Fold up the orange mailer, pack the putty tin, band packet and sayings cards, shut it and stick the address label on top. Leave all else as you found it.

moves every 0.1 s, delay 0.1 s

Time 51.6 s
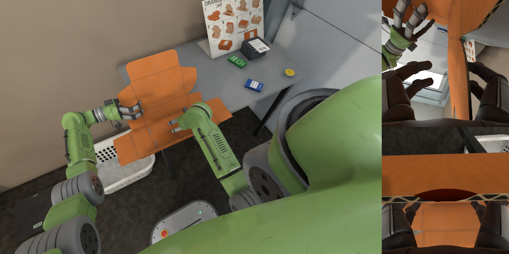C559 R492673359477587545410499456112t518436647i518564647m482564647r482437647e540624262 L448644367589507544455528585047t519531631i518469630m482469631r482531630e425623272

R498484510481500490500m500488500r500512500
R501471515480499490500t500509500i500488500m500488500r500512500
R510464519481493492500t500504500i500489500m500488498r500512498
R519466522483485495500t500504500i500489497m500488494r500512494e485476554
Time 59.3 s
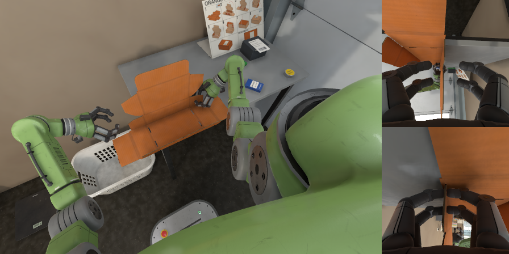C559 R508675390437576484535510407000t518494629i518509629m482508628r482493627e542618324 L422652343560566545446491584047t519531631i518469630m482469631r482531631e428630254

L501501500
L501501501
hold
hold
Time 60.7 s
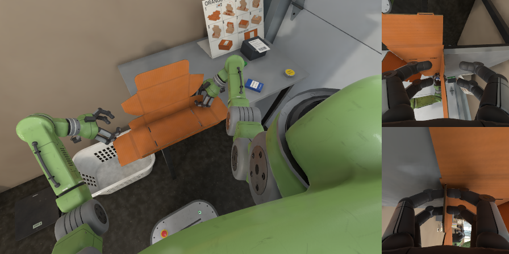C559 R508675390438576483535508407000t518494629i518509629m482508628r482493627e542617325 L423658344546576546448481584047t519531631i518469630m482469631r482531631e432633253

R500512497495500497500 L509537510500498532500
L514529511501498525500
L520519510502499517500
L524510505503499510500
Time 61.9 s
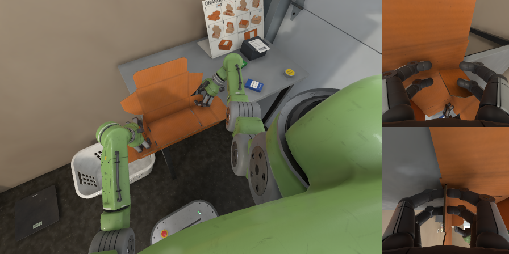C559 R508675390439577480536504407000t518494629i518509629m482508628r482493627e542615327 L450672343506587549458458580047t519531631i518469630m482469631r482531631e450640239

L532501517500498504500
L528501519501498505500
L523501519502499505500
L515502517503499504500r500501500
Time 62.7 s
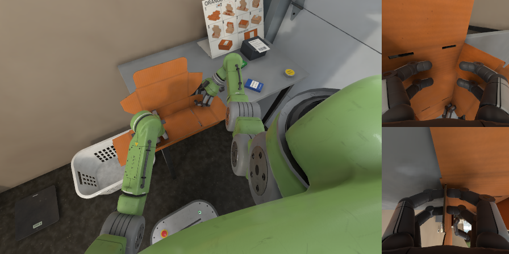C559 R508675390439577480536504407000t518494629i518509629m482508628r482493627e541615327 L464671352498588547458457580046t519531631i518469630m482469631r482531630e454638248

L497469486485500493500
L494462481488501493500
L493464473491501493500
L495479462494501494500
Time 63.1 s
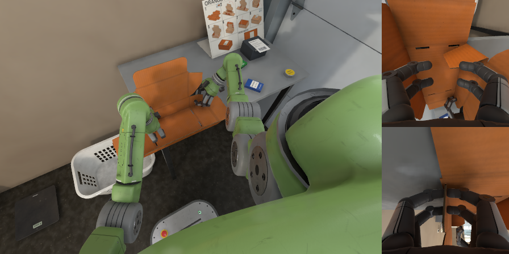C559 R508675390439577480536504407000t518494629i518509629m482508628r482493627e541615327 L462659344507595531455475586046t519531631i518469630m482469631r482531630e453632255

L498496453495501495500
L499506448496500496500
L500509447497500496500
L501510447497501496500
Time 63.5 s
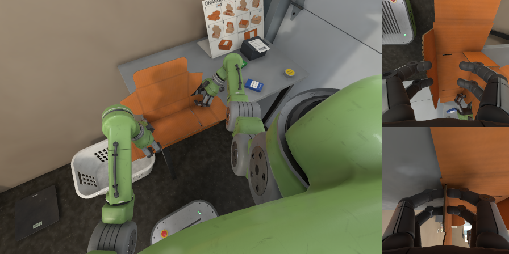C559 R508675390439577480536504407000t518494629i518509629m482508628r482493627e541615327 L461657322514596526454483587046t519531631i518469630m482469631r482531630e451634238

L501510447497501496500
L500511447497501497500
L500513452497501497500
L497523473497500498500
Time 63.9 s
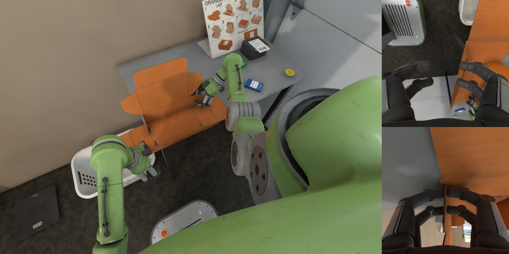C559 R508675390439577480536504407000t518494629i518509629m482508628r482493627e541615327 L462660302518595524454487588046t519531631i518469630m482469631r482531630e450635222

L494532497
L491532514
L490524521
L490511526
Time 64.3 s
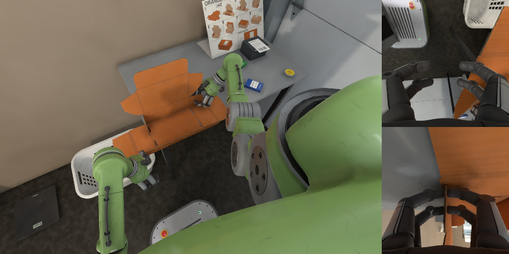C559 R508675390439577480536504407000t518494629i518509629m482508628r482493627e541615327 L459672301520596522454489588046t519531631i518469630m482469631r482531630e450638215

L490501528500500500500
L492498531
L495500534
L502501535499500501500
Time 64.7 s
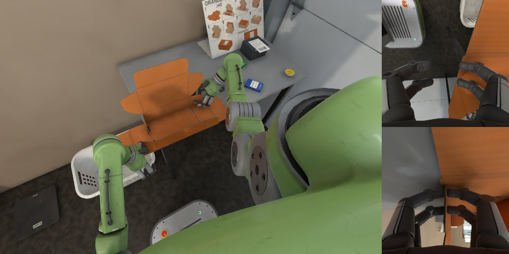C559 R508675390439577480535504407000t518494629i518509629m482508628r482493626e541615327 L455673313520596521454490588046t519531631i518469630m482469631r482531630e450639226

L509501534497500502500e499498536
L518501530497500503500r500501501e503497533
L525501525498499503500e506496526
L530500517498499504500e508496519
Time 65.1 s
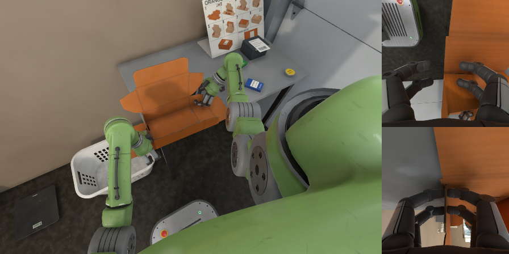C559 R508674390439577480535504406000t518494629i518509629m482508628r482493626e542615327 L460673326517597518454492588046t519531631i518469630m482469631r482530630e450637240

L532501510498500504500
L530501502499500504500r500501500
L527501497500500504500
L521499492502500504500
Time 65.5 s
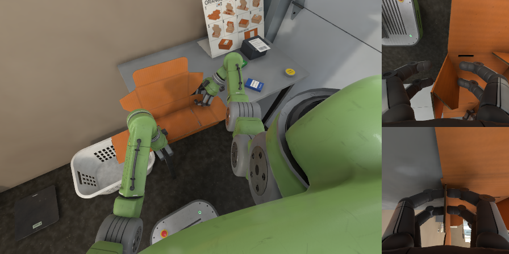C559 R508674390439577480536504407000t518494629i518509629m482508628r482493626e541615327 L473673328510598516454490588046t519531631i518469630m482469631r482532631e454635246

L513498492502500505500r500499500
L501497502501499505500
L490495516501499505500r500498499
L484494524500499505500
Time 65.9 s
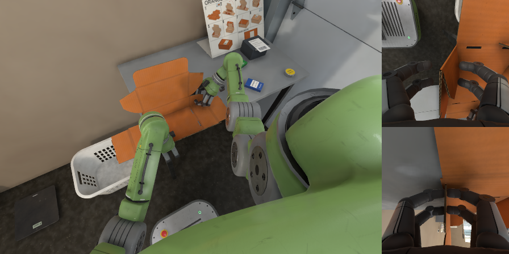C559 R508674390439577480535504407000t518494629i518509629m482508628r482493626e541615327 L475672328504598519454485588046t519531631i518469630m482469631r482532631e456635245

L484492523500500505500r500498499
L489481514501500504500r500499500
L495470505502498503500
L497466501502492501500
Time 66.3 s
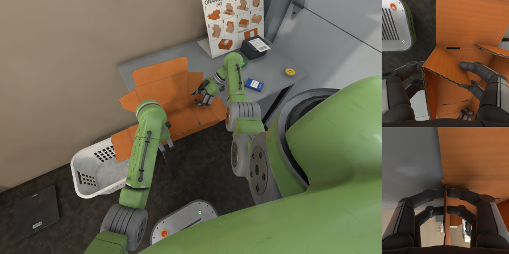C559 R508674390439577480535504407000t518494629i518509629m482508628r482493626e541615327 L470664335497598520454481587047t519531631i518469630m482468631r482531630e457631253

L495471501500483499500t500499500i500503499m500504499r500497499
L490481504498470496500t500496499i500508498m500508498r500493498
L486491507497458494500t500493498i500511496m500512496r500489496
L485496508497451494500t500501500i500497501m500498500r500503501
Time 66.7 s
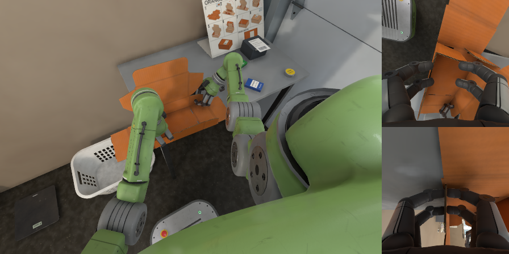C559 R508674390439577480535504407000t518494629i518509629m482508628r482493626e541615327 L466655336495598517423485562036t519528630i518475628m482475629r482524628e456625257

L484497508497450494500
L484497509497450493500m500493502e495484515
L484497509496450493500i500497501e493484516
L484497508496451493500
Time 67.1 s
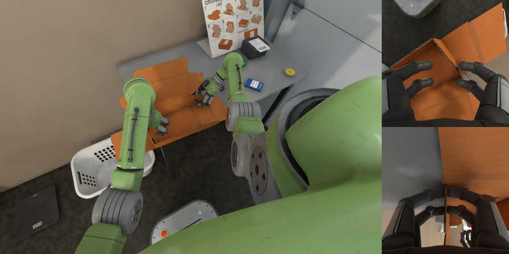C559 R508675390439577480535504407000t518494629i518509629m482508628r482493626e541615327 L459655339495600508400495497046t519531631i518469630m482469630r482530630e455618263

L485497507497455494500
L490499505498470496500
L497499502499487499500
hold
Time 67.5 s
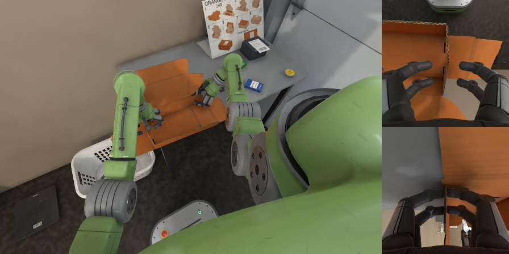C559 R508675390439577480535504407000t518494629i518509629m482508628r482493626e542615327 L455655341499600503411500454046t519531631i518469631m482469631r482531630e453614266

hold
hold
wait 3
L499501500
hold
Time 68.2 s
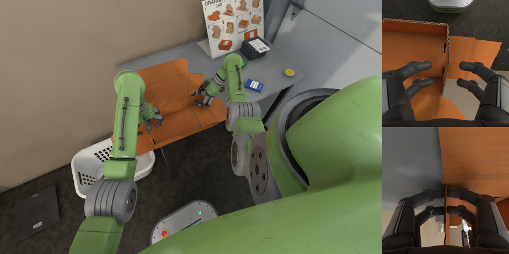C559 R508675390439577480535504407000t518494629i518509629m482508628r482493626e541615327 L455655341498600503411500454046t519531631i518469631m482469631r482531630e453614266

hold
hold
L499509503500501500500t500497500i500505500m500505500r500495500
L497517505500502500500
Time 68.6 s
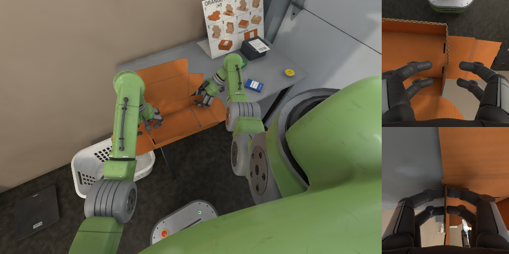C559 R508675390439577480535504407000t518494629i518509629m482508628r482493626e541615327 L455655341498600503411500454046t519531631i518469631m482469631r482531630e452614266

L496522505500503500500t500496500i500505500m500505500r500495500
L497521505501503500500t500495500i500505500m500505500r500495500
L497521504i500505500m500505500r500495500
L497519504501502500500t500497500i500505500m500505500r500495500
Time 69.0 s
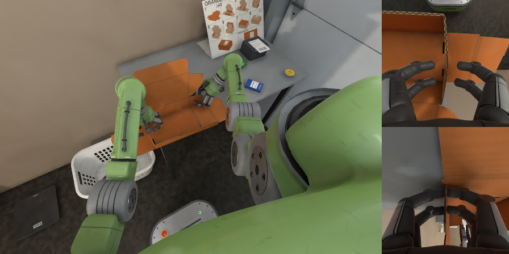C559 R508675390439577480535504407000t518494629i518509629m482508628r482493626e541615327 L454664343498600503410500457034t519525631i518476631m482476631r482524630e452619266

L498518503t500497500i500505500m500505500r500495500
L500515501t500497500i500505500m500505500r500495500
L501509500t500497500i500505500m500505500r500495500
Lt500496500i500505500m500505500r500495500
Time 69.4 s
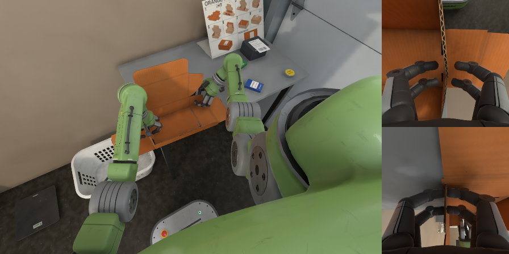C559 R508675390439577480535504407000t518494629i518509629m482508628r482493626e541615327 L453670344499600503409500459024t519522631i518481631m482482630r482518630e452621266

Lt500496500i500505500m500505500r500495500
Lt500496500i500505500m500505500r500495500
L501501501t500496500i500505500m500505500r500495500
Lt500496500i500505500m500505500r500495500
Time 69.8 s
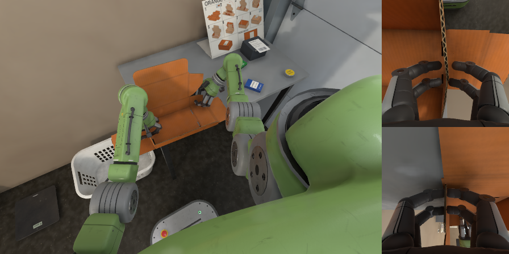C559 R508675390439577480535504407000t518494629i518509629m482508628r482493626e541615327 L453671344498600504409500459014t519517631i518487631m482487631r482512630e452621266

Lt500495500i500505500m500505500r500495500
Lt500495500i500505500m500505500r500495500
Lt500495500i500505500m500505500r500498500
L501500501t500495500m500500499r500501500
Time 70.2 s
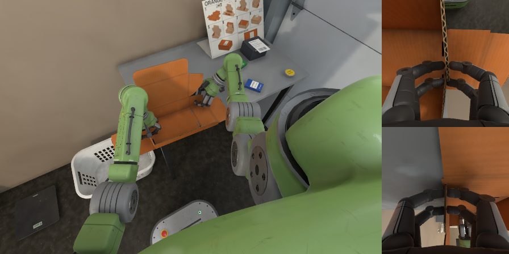C559 R508675390439577480535504407000t518494629i518509629m482508628r482493626e541615327 L453671344498600504409500459002t519511631i518493631m482492631r482508631e452621266

Lt500500499i500501499m500502499r500498499
Lt500497497i500507495m500508495r500491495
L500505501t500493494i500513491m500514492r500485491
L500509501t500490493i500515489m500517489r500483488
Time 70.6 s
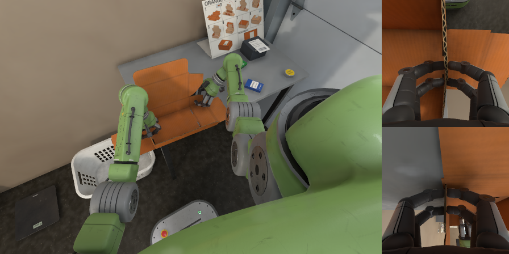C559 R508675390439577480535504407000t518494629i518509629m482508628r482493626e541615327 L454671344498600504409500459000t519510630i518495630m482493631r482508631e452621266

L499511501i500514491r500483489
L499513501
L499514502
L499517501m500516490
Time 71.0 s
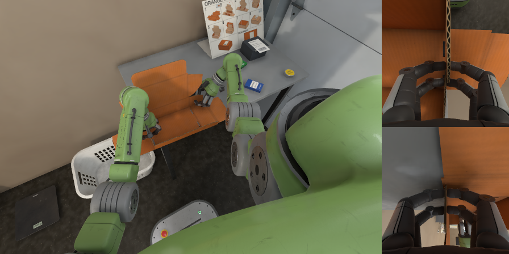C559 R508675390440577480535504407000t518494629i518509628m482508628r482493627e541615327 L454674345499600504409501459000t519509629i518495629m482493630r482507630e452622267

L498519501
R500513497498500499500 L498521500
L499518499
L499515498
